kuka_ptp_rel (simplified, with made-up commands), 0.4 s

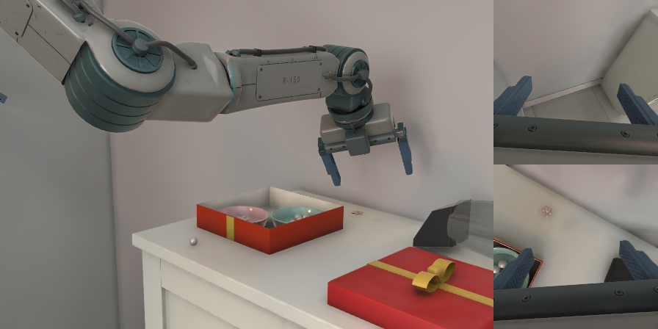R joints 22 41 64 42 -58 145, 660 -640 904, 54 -8 -84, 22 -95 24, 110. L joints 14 28 89 71 -65 135, 655 314 974, 57 -62 -54, -68 -72 11, 110. Torso joints 870. Camera -283 -964 1138, 84 50 -22, 52 -86 0

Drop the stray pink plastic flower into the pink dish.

R: PTP_REL {A1 5.55, A2 -4.79, A3 -3.89, A4 -3.65, A5 -0.16, A6 13.56}
L: PTP_REL {A1 -0.05, A2 0.03, A3 0.11, A4 0.00, A5 0.02, A6 0.06}
